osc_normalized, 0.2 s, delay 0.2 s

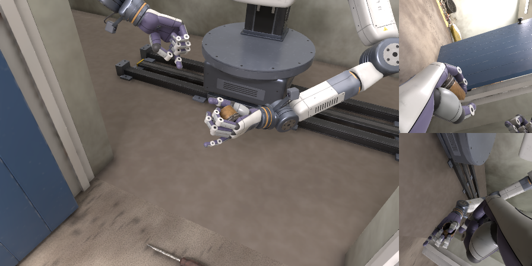R 523 -83 400, 42 65 -63, -90 38 -20, 0, tips 21 44 80, 18 48 125, 6 44 75, -10 40 67, -22 38 60. L 565 25 324, 13 -93 35, -99 -8 15, 14, tips 15 -27 124, 22 -52 99, 3 -61 115, -12 -51 95, -37 -120 88. Base. Camera 1093 230 746, -68 -30 -67, -41 91 1

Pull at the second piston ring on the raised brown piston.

[0.006, 0.060, -0.027, -0.082, -0.140, 0.125, 1.00, 0.000, 0.000, 0.000, 0.000, 0.000, 0.000, 0.000, 0.000, 0.000, 0.000, 0.000, 0.000, 0.000, 0.000, 0.000, -0.017, -0.048, -0.029, 0.180, -0.028, -0.027, 0.99, 0.000, 0.000, 0.000, 0.000, 0.000, 0.000, 0.000, 0.000, 0.000, 0.000, 0.000, 0.000, 0.000, 0.000, 0.000, 0.000, 0.000, 0.000]
